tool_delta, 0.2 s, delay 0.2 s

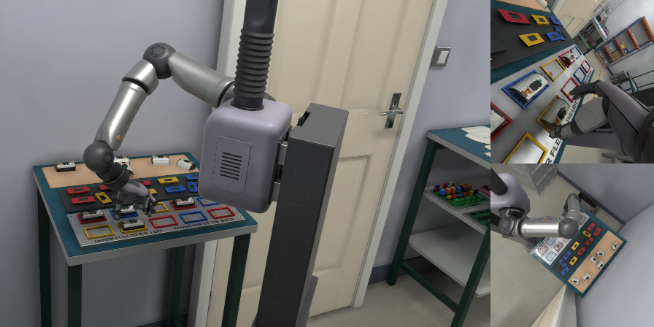R -190 726 1198, 0 100 0, 88 0 48, 69, tips 13 -2 105, 20 80 105, 5 80 105, -8 34 52. Base. Camera 1626, 6 41 91, 99 -13 0

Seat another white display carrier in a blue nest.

R596521494500515500501t500501500i500500500m500501500r500500504 B500500500
